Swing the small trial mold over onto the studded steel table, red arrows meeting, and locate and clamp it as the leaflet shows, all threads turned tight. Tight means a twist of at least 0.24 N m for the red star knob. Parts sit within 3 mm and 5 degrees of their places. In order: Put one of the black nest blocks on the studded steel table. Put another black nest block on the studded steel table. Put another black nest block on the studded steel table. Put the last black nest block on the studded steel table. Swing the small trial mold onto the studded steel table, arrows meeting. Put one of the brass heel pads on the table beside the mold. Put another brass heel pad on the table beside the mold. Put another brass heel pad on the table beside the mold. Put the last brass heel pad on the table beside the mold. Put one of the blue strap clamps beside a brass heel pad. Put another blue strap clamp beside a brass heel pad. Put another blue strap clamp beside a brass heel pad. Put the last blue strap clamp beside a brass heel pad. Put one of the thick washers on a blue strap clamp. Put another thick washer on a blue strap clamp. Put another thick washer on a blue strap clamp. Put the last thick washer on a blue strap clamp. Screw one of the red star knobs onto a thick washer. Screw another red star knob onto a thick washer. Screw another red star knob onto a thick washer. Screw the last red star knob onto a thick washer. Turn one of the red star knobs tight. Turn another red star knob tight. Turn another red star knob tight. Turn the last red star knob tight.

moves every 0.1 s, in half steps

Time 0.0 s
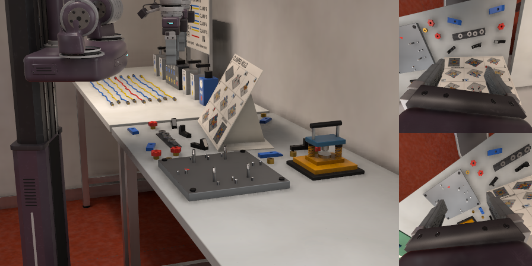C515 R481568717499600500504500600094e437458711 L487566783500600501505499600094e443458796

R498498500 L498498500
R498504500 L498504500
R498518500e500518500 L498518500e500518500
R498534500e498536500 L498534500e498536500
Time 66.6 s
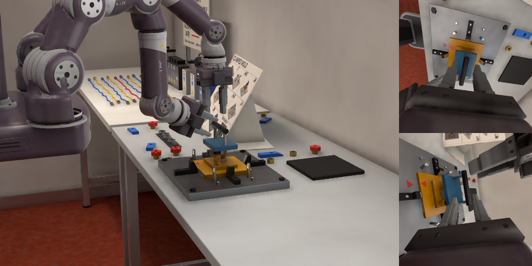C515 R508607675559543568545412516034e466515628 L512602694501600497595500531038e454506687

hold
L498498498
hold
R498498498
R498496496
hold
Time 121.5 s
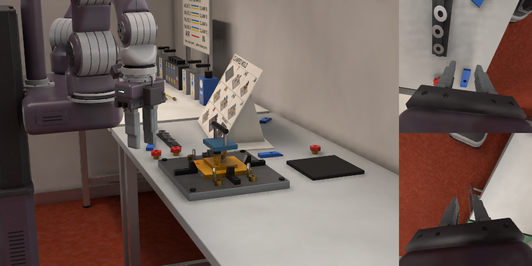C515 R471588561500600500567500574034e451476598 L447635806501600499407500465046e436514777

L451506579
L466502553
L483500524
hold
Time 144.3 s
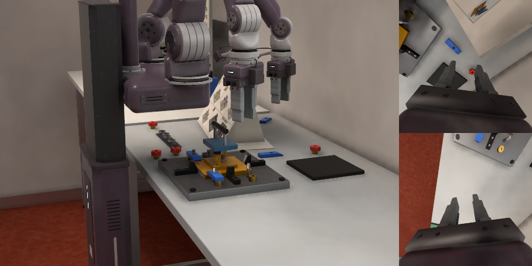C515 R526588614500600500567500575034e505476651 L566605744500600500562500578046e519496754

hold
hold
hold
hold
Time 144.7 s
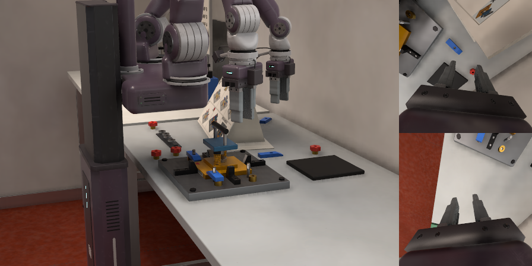C515 R526588613500600500567500575034e506476651 L566604744500600500562500578046e519497754

hold
hold
hold
hold
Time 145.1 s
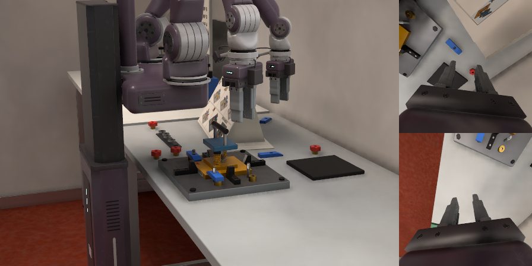C515 R526588613500600500567500575034e506476651 L565604744500600500562500578046e519496754

L520506522500488500500
L543516545498474500500
L557524569498460500500
L561528587500452500500
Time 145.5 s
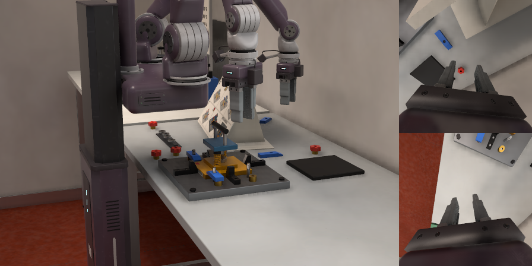C515 R526588613500600500567500575034e506476651 L575608754500600500544501590046e524501759

L551530604500448500500
L538530613500448498500
L515530618502446498500
L493530620502446498500
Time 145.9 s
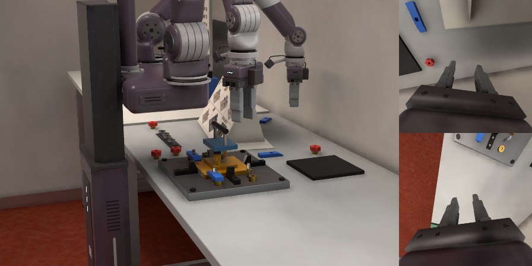C515 R526588613500600500567500575034e506476651 L582614775499600499511501599046e531510772

L474530620502446498500
L463530619502446498500
L453530615502446500500
L447530613502446500500
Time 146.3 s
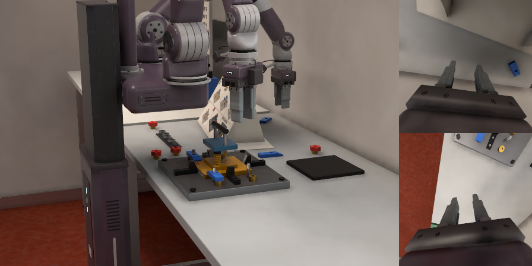C515 R526588613500600500567500575034e506476651 L574622802500600500467500594046e529513786

L445530613502446500500
L447530611500446500500
L451530611500448500500
L459530616502448500500
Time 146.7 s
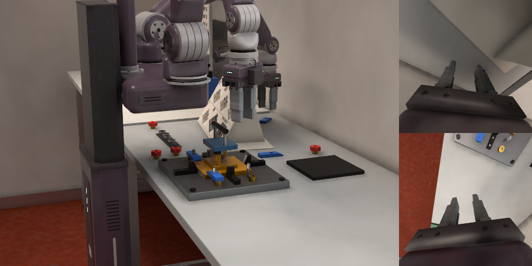C515 R526588614500600500567500575034e506476651 L564629826500600499433501575046e525518802

L473530614502448500500
L486528609502450500500
L496522590502460500500
L505516567502470500500
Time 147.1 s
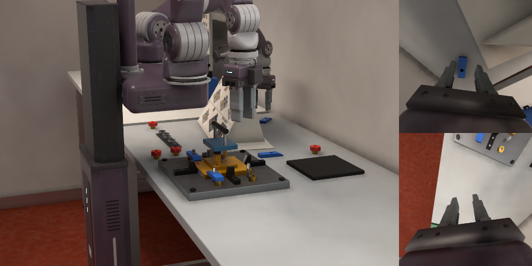C515 R526588614500600500567500575034e506476651 L562634847500600499413500549046e522530814

L506508537502484498500
L501502512
hold
L498498498502500500500
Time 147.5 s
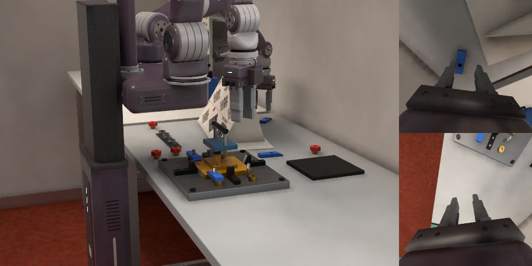C515 R526588614500600500567500575034e506476651 L562635850500600500411500545046e521533816

hold
hold
L509514493
L516530486
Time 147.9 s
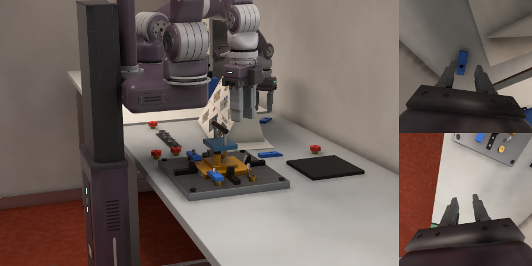C515 R526588614500600500567500575034e506476651 L564637849500600500411500545046e522535816

L511540489
L504540496
L500532498
L498522500500498498500
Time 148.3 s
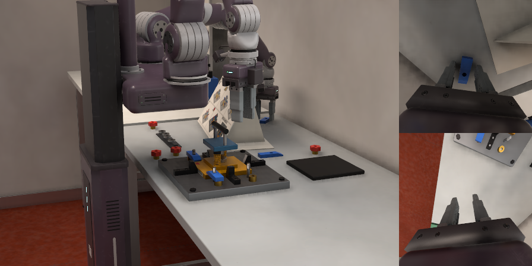C515 R526588614500600500567500575034e506476651 L565645848500600500411500545046e524542815

L498510500
L498502500500500500500
hold
L498498500500500500460
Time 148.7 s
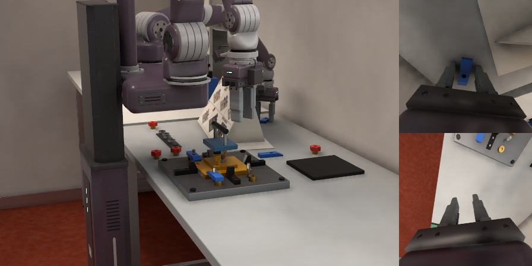C515 R526588614500600500567500575034e506476651 L565646848500600500410500545046e524544815

L498498500500500500460
L498498500500500500465
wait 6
L498496498
hold
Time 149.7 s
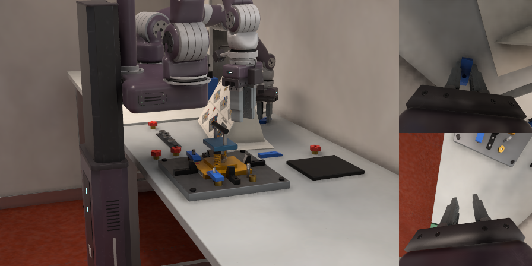C515 R526588614500600500567500575034e506476651 L565646848500600500410500545024e524544815

hold
hold
L498468500500500498500
L500440496500502498500
L507424473500510500500
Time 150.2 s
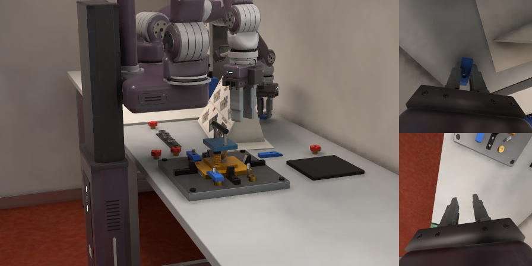C515 R526588614500600500567500575034e506476651 L565642848501600500410501545024e523538815

L514426443500522500500
L524452414500534500500
L530484391498542502500
L534502381498546502500
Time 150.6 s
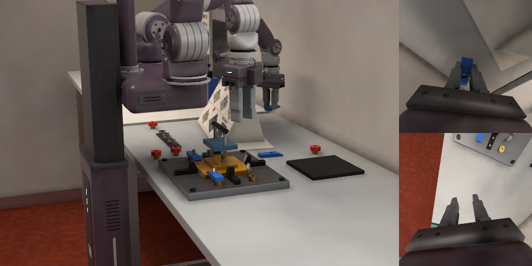C515 R526588614500600500567500575034e506476651 L570631831501600500423500564024e527526805

L535504381500546500500
L535504383500546500500
L533504383498546500500
L533504383498546500500
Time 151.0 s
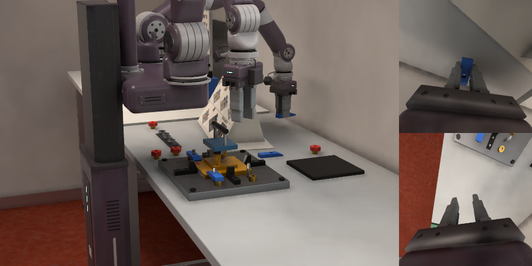C515 R526588614500600500567500575034e506476651 L578632806500600500449500586024e533525790

L533502383498546500500
L534504381498546500500
L533504385498546498500
L533504389498544498500
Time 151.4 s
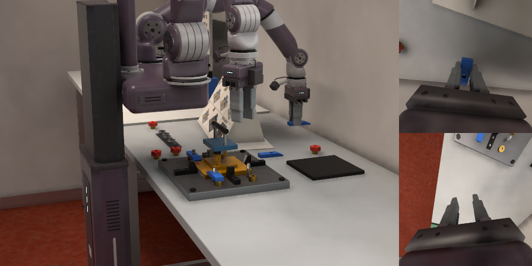C515 R526588613500600500567500575034e506476651 L585633784500600500476500597024e537527775

L532502397498542500500
L524504414500534500500
L517502438500524498500
L510498469498514498500
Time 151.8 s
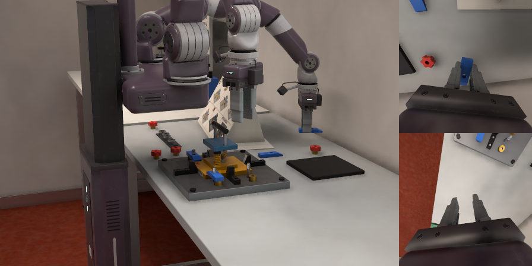C515 R526588613500600500567500575034e506476651 L592634762500600500505500600024e539532764

L501498490
hold
hold
hold
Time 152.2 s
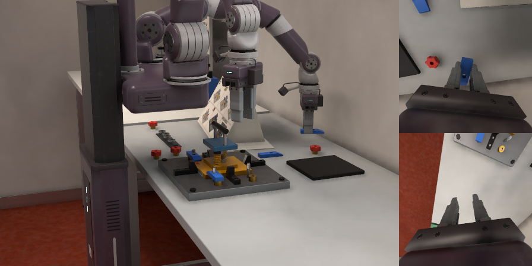C515 R526588614500600500567500575034e506476651 L592635761500600500508500600024e539532764

hold
B497498500
B489494500
B478488500
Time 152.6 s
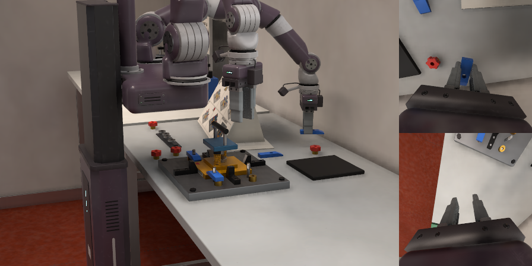C515 R525588613499600500567501575034e504476649 L591635760500600499508501600024e538532762

B467482500
B458476500
B451472500
B447469500
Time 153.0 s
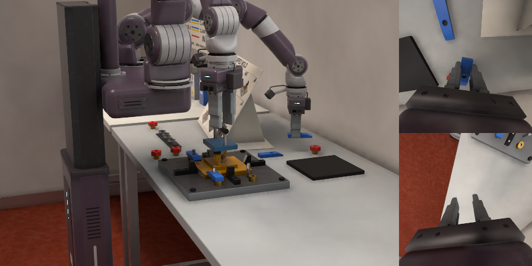C515 R511588598500600500567500574034e491476635 L577634745500600500508500600024e525531748

B445468500
B446470500
B450472500
B456475500
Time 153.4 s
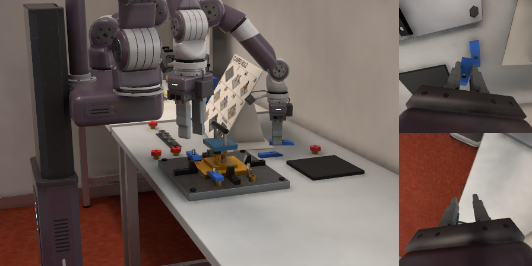C515 R494588578500600500567500575034e474476616 L560634725500600500508500600024e507532728

B464480500
B475487500
B487493500
hold
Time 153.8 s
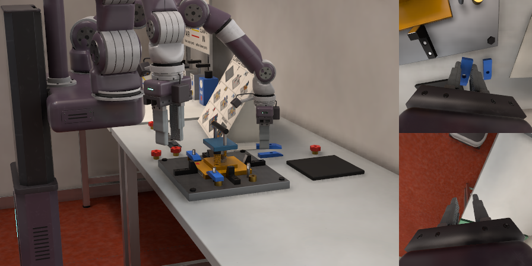C515 R484588568500600500567500575034e465476607 L550634716500600500508500600024e498532719

hold
hold
hold
hold
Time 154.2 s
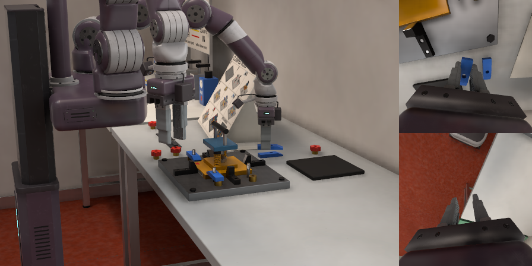C515 R486588569500600500567501575034e465476606 L552635717500600499508501600024e499532719

hold
hold
hold
hold
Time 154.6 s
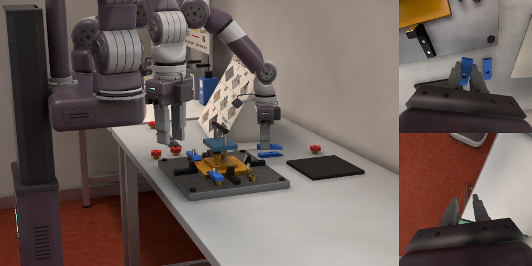C515 R485588569500600500567500575034e465476606 L551634716500600500508500600024e499532719

L494494501500502500500
L480484500500518500500
L462472498500538498500
L444458498500554500500
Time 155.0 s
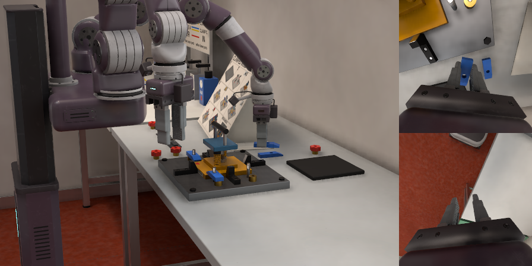C515 R486588569500600500567500575034e465476606 L548632716501600500521500598024e497527719

L434450497502568500500
L428446496502574500500
L424444497502578502500
L424444497500578502500
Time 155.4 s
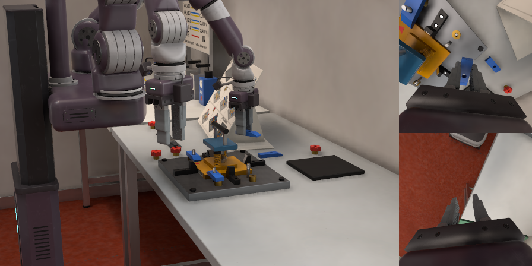C515 R485588569500600500567500575034e465476606 L533621715501600500568499573024e488510718

L426454496500576502500
L436490497500564502500
L452528499502548502500
L472550501500528502500
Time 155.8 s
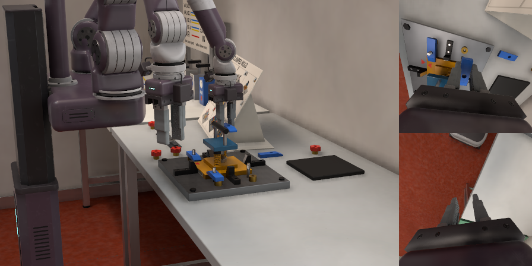C515 R485588569500600500567500575034e465476606 L520619714500600500594500534024e483504717

L490550501500510500500
L498530502
hold
L496498502
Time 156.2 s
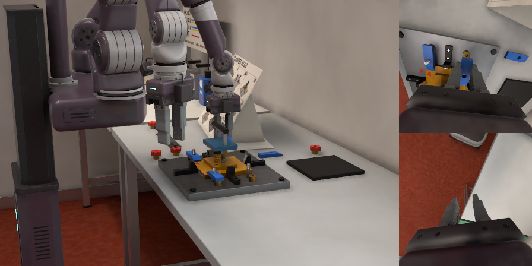C515 R486588569500600500567500575034e465476606 L519626714500600500595500530024e485508717

hold
hold
L498502502
L498508502
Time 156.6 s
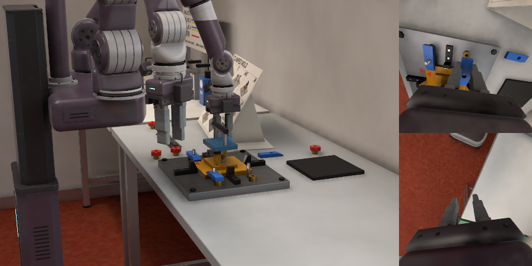C515 R485588569500600500567500575034e465476606 L519627714500600500595500530024e486509717

L498510502
L498510504
L498508504
L498508502
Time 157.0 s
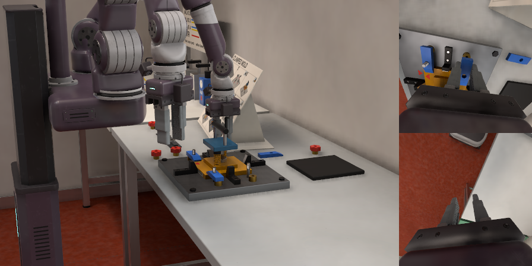C515 R485588569500600500567500575034e465476606 L519629715500600500595500530024e487511717

L498508500
L498510500500502500500
L498508502
L498508502
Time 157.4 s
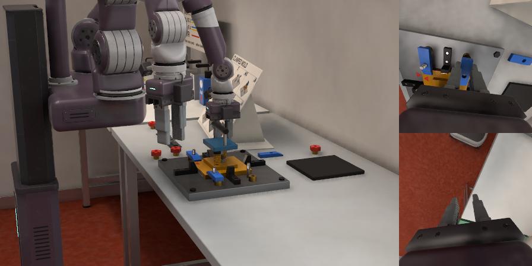C515 R485588569500600500567500575034e465476606 L519632714500600500596500529024e488513717

L498508502
L498510502
L498510502
L498508502
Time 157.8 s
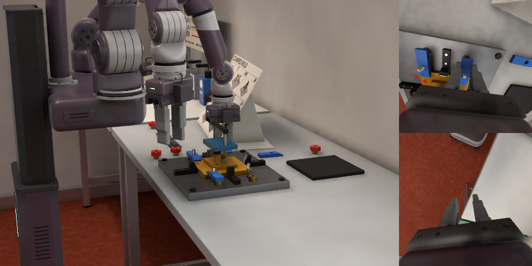C515 R485588569500600500567500575034e465476606 L519634715500600500596500529024e489515717

L498508500
L498510502
L498510502
L498508502
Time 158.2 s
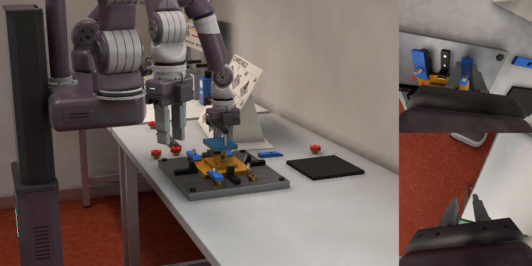C515 R485588569500600500567500575034e465476606 L519636715500600500596500529024e490517717

L498506500
hold
hold
L498498502
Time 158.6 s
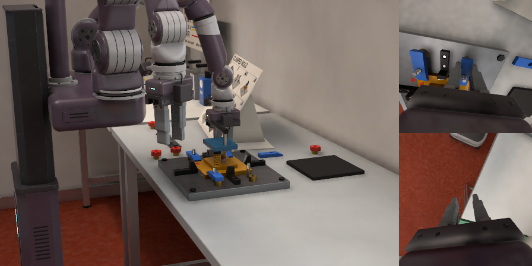C515 R485588569500600500567500575034e465476606 L519637714500600500596500529024e490517717

hold
hold
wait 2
L498500502500500500512
L498502500
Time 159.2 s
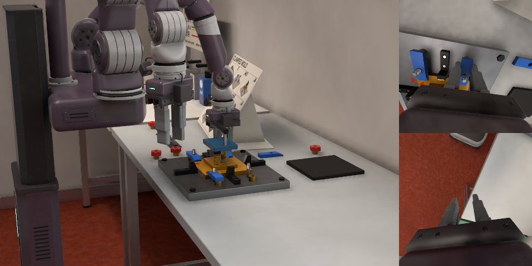C515 R485588569500600500567500575034e465476606 L519637715500600500596500529036e490517717

L498502500
hold
hold
hold
L498480502
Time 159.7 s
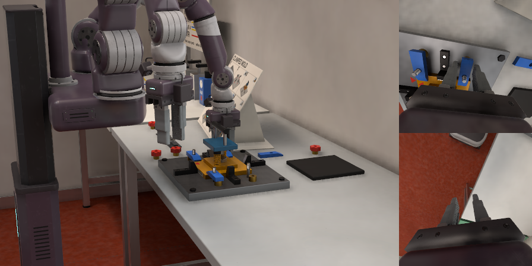C515 R485588569500600500567500575034e465476606 L519638714500600500596500529036e490518717

L500450502498498500500
L515438510498478500500
L538452522500450500500
L559476533500426500510
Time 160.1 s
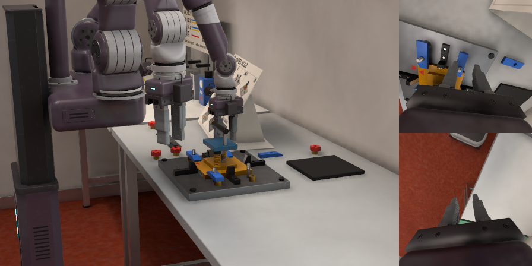C515 R485588569500600500567500575034e465476606 L523628716500600500589500546036e487511719

L572502538500410500500
L576520541500404500500
L576524543500404500500
L572524542500406500500
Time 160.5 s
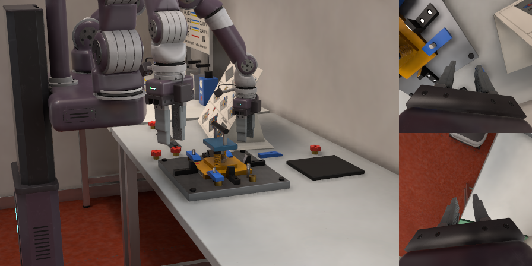C515 R486588569500600500567500575034e465476606 L539630725499600500539500592046e494520724

L570524540500408498500
L562520535500420498500
L549516528500436498500
L532510518500458498500
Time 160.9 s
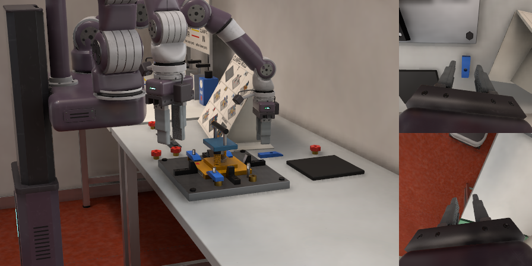C515 R485588569500600500567500575034e465476606 L553634732499600500481500598046e499534728

hold
hold
L496500502500500498500
hold
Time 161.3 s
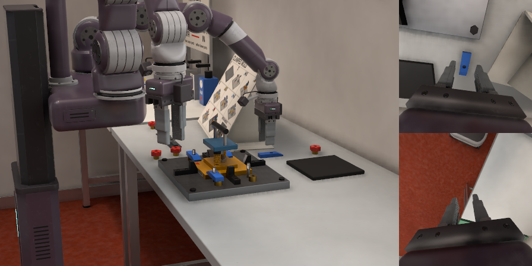C515 R485588569500600500567500575034e465476606 L554635733500600500473500596046e499536729

hold
hold
L498516500
L498534498
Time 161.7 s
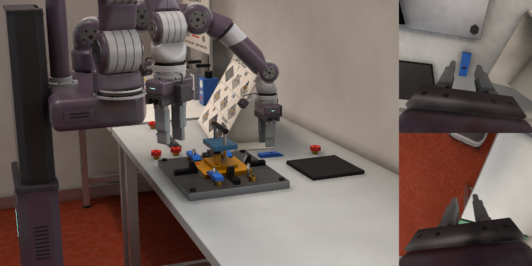C515 R485588569500600500567500575034e465476606 L554638733500600500473500596046e499537729

L498540500498502500500
L498536500
L498528502
L498518502
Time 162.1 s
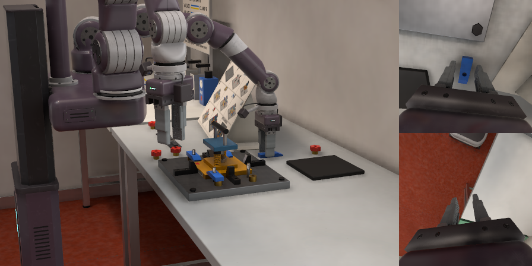C515 R486588569500600500567500575034e465476606 L554645733500600499474501597046e500544729

L498510502
hold
hold
L498498502500500500460
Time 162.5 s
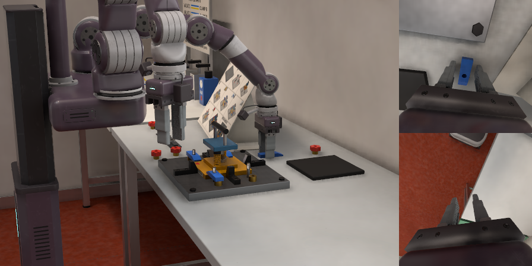C515 R485588569500600500567500575034e465476606 L555646733500600499474501597046e500546729

L498498502500500500460
L498498500500500500465
hold
hold
L496498502
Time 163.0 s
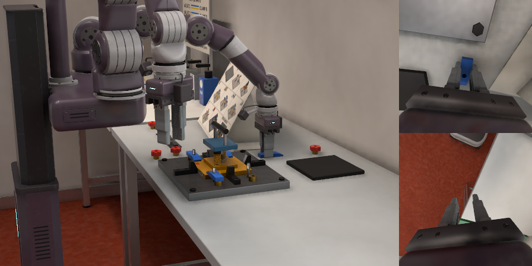C515 R485588569500600500567500575034e465476606 L555646733500600500474500597024e500546729

hold
hold
hold
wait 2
L498466500500498498500
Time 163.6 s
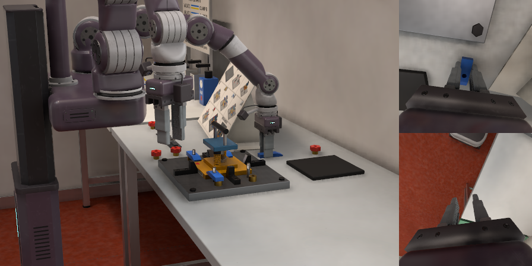C515 R485588569500600500567500575034e465476606 L554646733500600500474500597024e500546729

L496432496500496498500
L491410471500480500500
L481408439500460502500
L470426406500440502500
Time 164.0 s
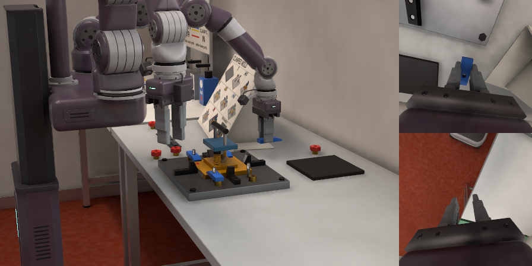C515 R485588569500600500567500575034e465476606 L553633729501600500464500593024e498530725

L465450385500426502500
L462464377498418502500
L462464377498418502500
L460466375498418502500
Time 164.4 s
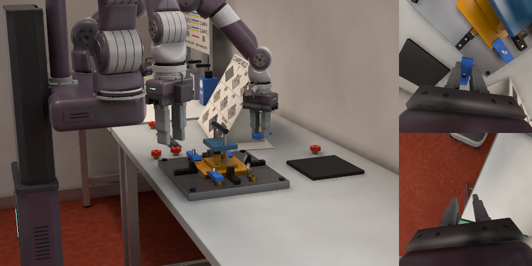C515 R486588569500600500567500575034e465476606 L545621701501600501416500554024e493519710

L462466375498418502500
L462464375498416500500
L462470377498418500500
L466500392498428500500
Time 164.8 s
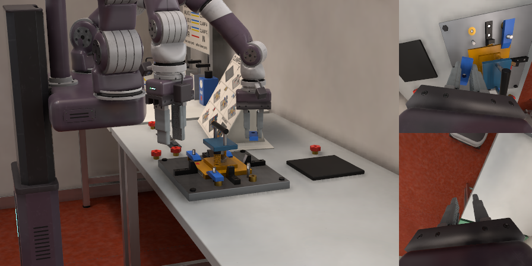C515 R485588569500600500567500575034e465476606 L538615675500600501400500497024e487515695

L472532412498444502500
L482554450498466502500
L492558481
L496538498
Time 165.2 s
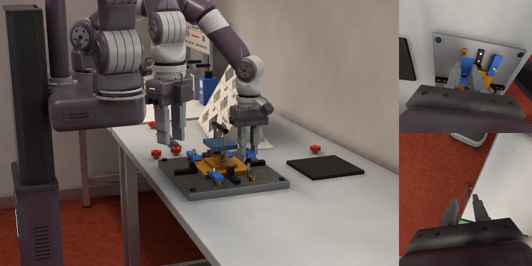C515 R485588568500600500567500575034e465476607 L534623663499600501404499470024e487523688

L498510502500500498500
hold
hold
hold
